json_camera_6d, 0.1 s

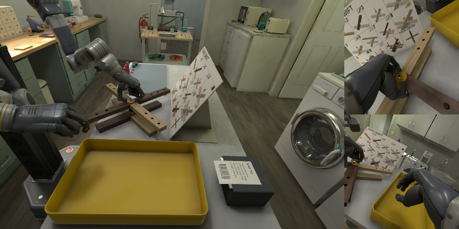R -257 40 469, 32 51 80, 91 -40 -11, 12, tips 15 33 124, 24 60 126, 6 60 125, -10 40 66, -21 39 60. L -176 -53 731, -4 89 46, -99 2 -12, 19, tips 16 -22 107, 17 -68 108, 6 -45 64, -10 -42 57, -22 -42 52. Base. Camera 1276, 6 -81 -58
{"right": {"position": [-0.257, 0.040, 0.469], "rotation": [-0.267, -0.760, 0.592, 0.908, -0.405, -0.110], "gripper": 0.012, "thumb": [0.015, 0.033, 0.124], "index": [0.024, 0.060, 0.126], "middle": [0.006, 0.060, 0.125], "ring": [-0.010, 0.040, 0.066], "little": [-0.021, 0.039, 0.060]}, "left": {"position": [-0.176, -0.053, 0.731], "rotation": [0.119, 0.456, -0.882, -0.992, 0.021, -0.123], "gripper": 0.019, "thumb": [0.016, -0.022, 0.107], "index": [0.017, -0.068, 0.108], "middle": [0.006, -0.045, 0.064], "ring": [-0.010, -0.042, 0.057], "little": [-0.022, -0.042, 0.052]}, "base": [0.000, 0.000, 0.000]}

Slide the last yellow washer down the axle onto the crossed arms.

{"right": {"position": [-0.257, 0.040, 0.468], "rotation": [-0.267, -0.760, 0.592, 0.908, -0.405, -0.110], "gripper": 0.012, "thumb": [0.015, 0.033, 0.124], "index": [0.023, 0.060, 0.125], "middle": [0.006, 0.060, 0.125], "ring": [-0.010, 0.040, 0.067], "little": [-0.021, 0.039, 0.060]}, "left": {"position": [-0.175, -0.057, 0.728], "rotation": [0.118, 0.456, -0.882, -0.992, 0.021, -0.123], "gripper": 0.029, "thumb": [0.016, -0.016, 0.107], "index": [0.016, -0.077, 0.108], "middle": [0.006, -0.044, 0.069], "ring": [-0.010, -0.041, 0.060], "little": [-0.021, -0.040, 0.054]}, "base": [0.000, 0.000, 0.000]}
